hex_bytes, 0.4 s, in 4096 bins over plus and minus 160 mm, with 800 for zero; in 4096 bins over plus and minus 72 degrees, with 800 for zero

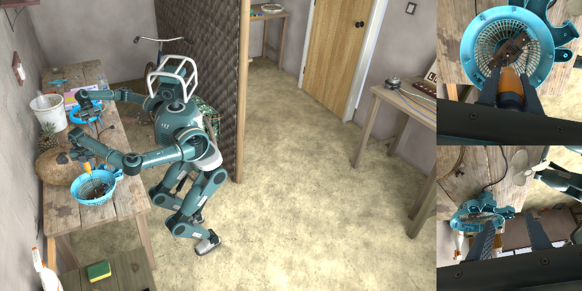R -701 1101 1567, 41 75 -51, 80 -3 60, 46. L -666 1117 1257, -1 100 6, 97 0 24, 28. Base. Camera 1349, -1 62 79, 100 1 0

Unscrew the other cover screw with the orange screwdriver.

80080080080080080095E5E36C38AE7E68039DDFFF800800800
